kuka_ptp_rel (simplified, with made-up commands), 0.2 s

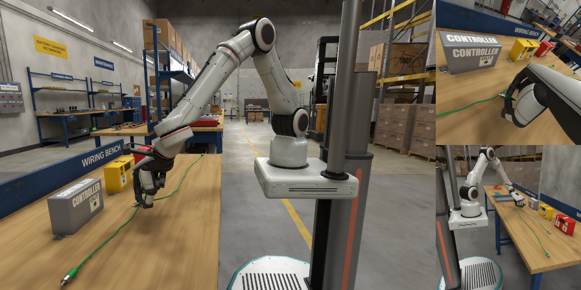R joints -39 31 107 -68 58 120, 590 259 33, 13 10 -99, 58 -81 0, 0, tips 24 52 154, 27 80 156, 9 64 89, -14 61 80, -31 59 72. Torso joints 533. Base. Camera 333 902 362, 2 -98 -20, -100 -2 0

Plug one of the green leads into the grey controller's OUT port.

PTP_REL {A1 -0.35, A2 2.81, A3 -4.92, A4 2.34, A5 7.15, A6 0.62}
